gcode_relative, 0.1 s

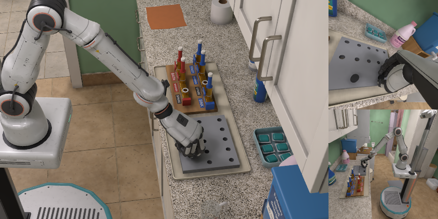R 628 -11 43, 0 0 -100, 94 -34 0, 15, tips 22 49 176, 34 84 178, 9 86 178, -14 57 90, -30 56 81. Camera 586 -1113 1352, -2 71 -71, 100 3 0

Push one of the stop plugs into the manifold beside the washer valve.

G91 G1 X0.0 Y1.3 Z8.5 A0.0 B0.0 C0.0 S0.1
M100 (middle) 0.4 -0.9 -0.2
M100 (ring) 0.0 -0.1 -1.3
